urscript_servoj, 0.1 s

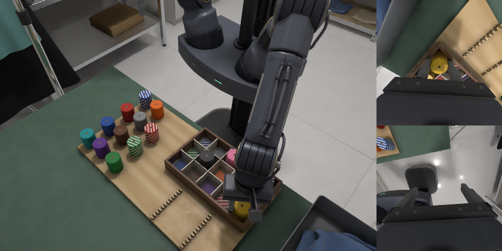R joints -10 -13 -13 121 -24 73 5, 281 -300 261, 0 0 -100, 0 -100 0, 110. L joints 15 41 -20 81 -6 50 16, 490 452 72, 0 0 -100, 67 -74 0, 44. Torso joints 502. Base. Camera 806 611 780, -43 -49 -76, -75 66 -1
servoj([-0.1762, -0.2342, -0.2210, 2.1117, -0.4206, 1.2713, 0.0891]) # right
rq_move(0) # right
servoj([0.2649, 0.7087, -0.3519, 1.4074, -0.1026, 0.8779, 0.2743]) # left
rq_move(154) # left
set_torso([0.502])
set_base([0.000, 0.000, 0.0000])

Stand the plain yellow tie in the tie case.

servoj([0.2664, 0.7085, -0.3508, 1.4065, -0.1014, 0.8821, 0.2725]) # left
rq_move(123) # left
set_base([0.000, 0.000, -0.0001])
